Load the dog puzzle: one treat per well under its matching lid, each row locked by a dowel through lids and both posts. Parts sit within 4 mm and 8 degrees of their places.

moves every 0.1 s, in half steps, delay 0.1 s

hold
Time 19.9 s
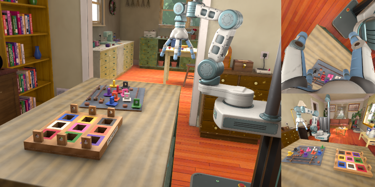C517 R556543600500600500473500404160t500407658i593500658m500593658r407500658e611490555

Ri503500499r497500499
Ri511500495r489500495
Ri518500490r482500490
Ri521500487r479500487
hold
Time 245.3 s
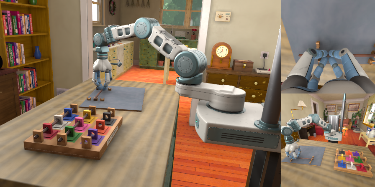C517 R449587570500600500425500434010t500485658i516500659m500514659r486500659e507504531

Rt500504498i492500496m500494497r506500497
Rt500506497i489500495m500492495r508500495
Ri491500496m500493496
Ri492500496m500493496r507500496
Rt500505498i491500496m500492496r508500496
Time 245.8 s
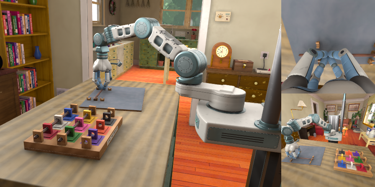C517 R449587570500600500425500434005t500487657i512500657m500512657r488500657e507504531

Rt500506497i489500495m500491495r509500495
Ri488500494m500490494r510500494
Rt500507496m500489494r511500494
R500500500
R500486500
R503470495t500506497i490500494m500491495r509500495
R513454478t500504498i492500496m500493497r507500497
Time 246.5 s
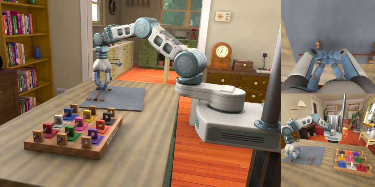C517 R449585570500600500425500434005t500487657i512500657m500512657r488500657e508503531

R528450456501502498500e522444455
R542460434501504498500t500505498i491500496m500492496r508500496
R552476417500506500500
R558490411500506500500t500506497i490500495m500491495r509500495
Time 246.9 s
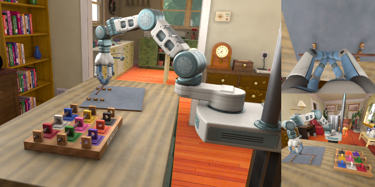C517 R456577559500600500424500435005t500487657i512500657m500512657r488500657e515489519

R560496412499506497500i489500494m500489495r511500495
R559500409499506497500t500507496i488500493m500489494r511500494
R559500409498506499500
R559500409498504499500
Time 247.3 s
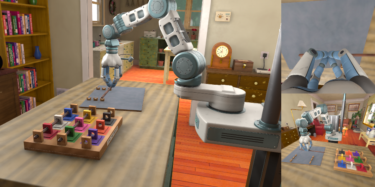C517 R468576540499600501421500439005t500487657i512500657m500512657r488500657e526478505

R558500411499504497500
R551504419499506497500
R544508431
R529516455t500506497i490500495m500491495r509500495
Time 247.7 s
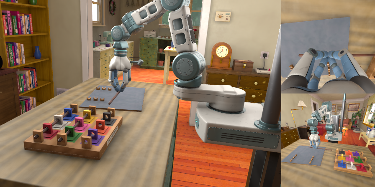C517 R480576522499600501419500442005t500487657i512500657m500512657r488500657e536474493

R516522477498502499500t500504498i492500496m500493496r507500496
R506516490
hold
hold
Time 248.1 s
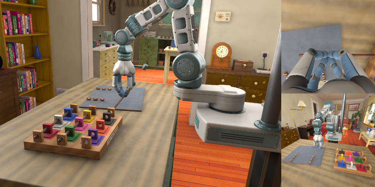C517 R483580517500600500418500443005t500487657i512500657m500512657r488500657e536473492

hold
R499500495
R499500486
R498500480
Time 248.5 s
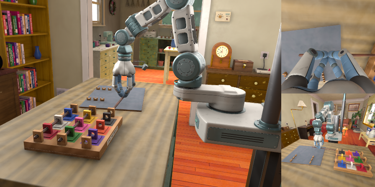C517 R483580516500600500418500443005t500487657i512500657m500512657r488500657e536473491

R496500479
R497498482
R496498484
R499500490
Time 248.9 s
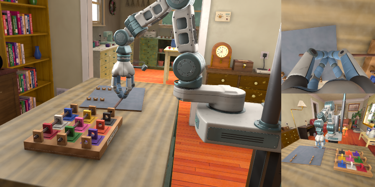C517 R482580512500600500418500443005t500487657i512500657m500512657r488500657e536473489

R499500497
hold
hold
R497500486
R494500471
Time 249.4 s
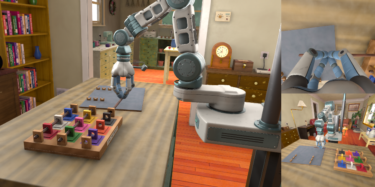C517 R482580511500600500418500443005t500487657i512500657m500512657r488500657e536473488

R492500451
R489500440
R489500433
R489500433
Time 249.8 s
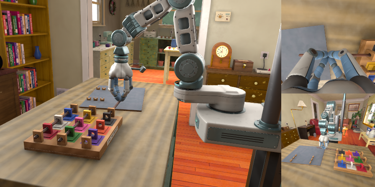C517 R479580499500600500418500443005t500487657i512500657m500512657r488500657e536473483

R489500433
R489500433
R489500433
R489500437
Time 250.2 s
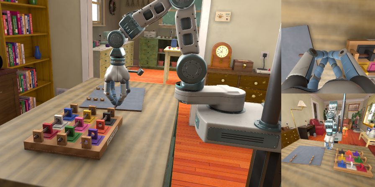C517 R477580484500600500418500443005t500487657i512500657m500512657r488500657e536473477

R490500450
R494500466
R499500483
hold
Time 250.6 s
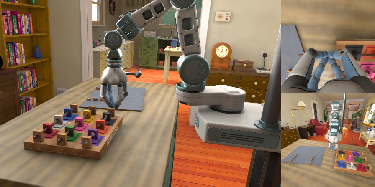C517 R476580476500600500418500443005t500487657i512500657m500512657r488500657e535473473

hold
hold
Rt500503498i493500496m500494497r506500497
Rt500499499i499500498m500500498r500500498
Rt500494500i506500500m500506500r494500500
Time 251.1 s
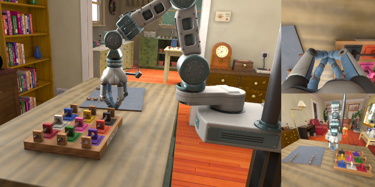C517 R476580476500600500418500443006t500487656i512500657m500512657r488500657e535473473

Rt500492501i508500501m500508501r491500501
Ri508500501m500508501
Rt500497501
Ri502500500m500502500
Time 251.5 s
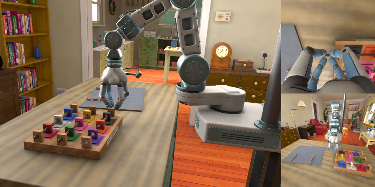C517 R476580476500600500418500443021t500480657i520500657m500520657r480500657e535473473

R500502500
R500496504t500505500i495500500m500496500r505500500
R502484515e511498497
R507480539t500505500i495500500m500496500r505500500
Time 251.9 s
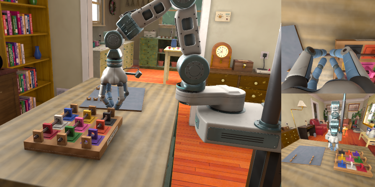C517 R476579478500600500418500443016t500483658i518500657m500518657r482500658e536473473

R512488566t500504500i495500500m500496500r505500500
R515496591t500501499i498500499m500499499r502500499
R517500604t500505498i493500497m500494497r507500497
R518504595t500502499i498500499m500498499r502500499
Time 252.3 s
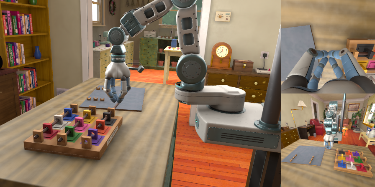C517 R479577495500600500418500443009t500486657i513500657m500515656r487500657e538473480

R515510576t500504498i494500497m500495498r506500497
R510518550t500502499i497500498m500497499r504500498
R504528524i498500499m500498500r503500499
R500526507t500501500m500499500
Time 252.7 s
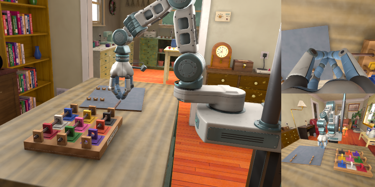C517 R481580506500600499418500443005t500488656i511500656m500513656r489500656e537473486

hold
hold
R501500498
hold
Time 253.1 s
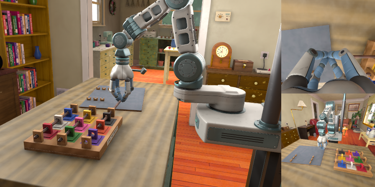C517 R481582507500600500418500443006t500488657i512500656m500513656r489500656e535473487

R498500492
R496500479
R493500461
R491500448
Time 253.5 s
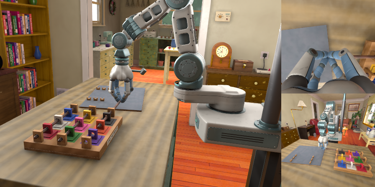C517 R481582504500600500418500443006t500488657i512500656m500513656r489500656e535473486

R490500443
R490500443
R490500443
R491500441
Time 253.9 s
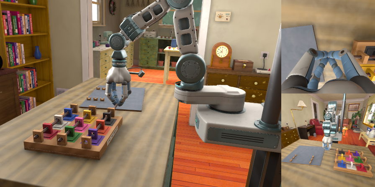C517 R478583490500600500418500443006t500488657i512500656m500513656r489500656e534473479

R491500445
R492500458
R493500468
R494500471
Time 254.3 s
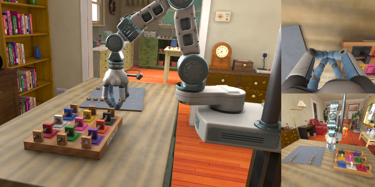C517 R477583480500600500418500443006t500488657i512500656m500513656r489500656e534474475

R494500471
R495500474
R498500480
hold
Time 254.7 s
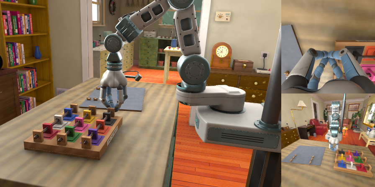C517 R475583475500600500418500443006t500488657i512500656m500513656r489500656e533474472

hold
hold
R503492511
R503482523r502500499
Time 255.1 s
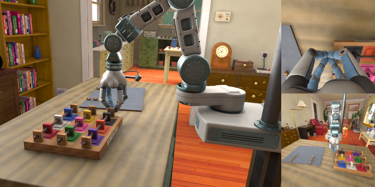C517 R476582475500600500418500443006t500488657i512500656m500513656r489500656e534474473

R504466535t500491502i509500502m500509502r491500502
R508450542t500475503i528500503m500528503r472500503
R509434547t500465501i537500501m500537501r464500501
R508426549i535500500m500533500r465500500
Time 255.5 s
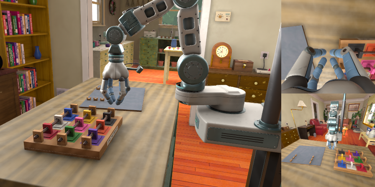C517 R477572484500600500418500443049t500466659i533500659m500534659r468500659e540472476

R507430546t500479498r478500498
R507440539
R504458528m500504499
R503472518
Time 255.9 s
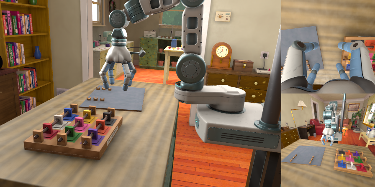C517 R479559492500600500418499443089t500446657i554500658m500554658r446500657e546472478

R502486508
hold
hold
hold
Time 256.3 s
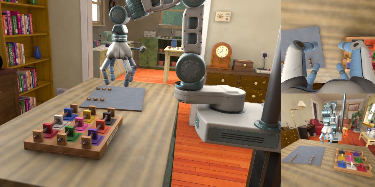C517 R479557493500600500418500443090t500445657i555500658m500555657r446500657e546472478

hold
hold
hold
hold
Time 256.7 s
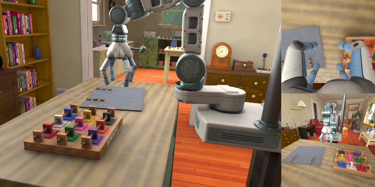C517 R479558493500600500418500443090t500445657i555500658m500555657r446500657e546472478

hold
hold
hold
hold
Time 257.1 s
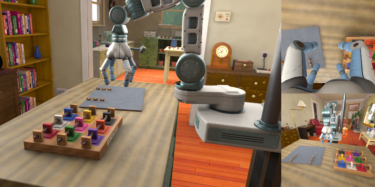C517 R479558493500600500418500443090t500445657i555500658m500555657r446500657e546472478

done
